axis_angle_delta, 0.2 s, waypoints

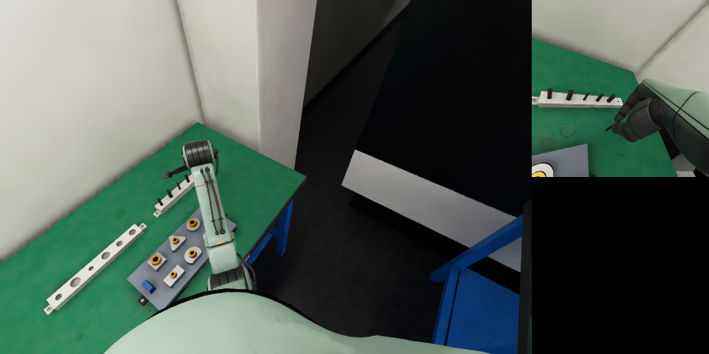R 705 -47 138, 1 0 -100, 100 -9 1, 0, tips 20 44 148, 22 66 150, 8 53 82, -13 49 73. Base. Camera 100 -31 819, 58 -26 -77, -41 -91 0

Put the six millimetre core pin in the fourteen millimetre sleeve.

position: -5.3 1.0 0.2; rotation: -0.02 0.51 0.86 2.1; thumb: 0.0 0.4 -0.1; index: 0.0 -0.3 -0.1; middle: 0.0 0.0 0.0; ring: 0.0 0.0 0.0
base: 0.0 0.0 0.0
